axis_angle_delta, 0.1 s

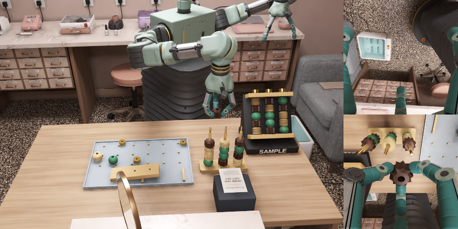R 556 -299 252, 0 0 -100, -91 -41 0, 29, tips 0 -21 146, 20 11 146, -20 12 146. L 351 286 339, 0 0 -100, 0 -100 0, 142, tips 0 82 147, 71 -41 147, -71 -41 147. Base. Camera 1208 -1007 859, -66 52 -54, 62 78 -2

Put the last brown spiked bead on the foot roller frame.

right position: 2.1 2.4 -0.5; rotation: 0.13 -0.95 -0.28 0.4; gripper: 1.4; thumb: 0.0 1.7 -0.8; index: -2.2 -1.3 -1.3; middle: 2.3 -1.2 -1.3
left position: 0.0 0.0 0.0; rotation: -0.50 -0.86 0.07 0.1
base: 0.0 0.0 0.0
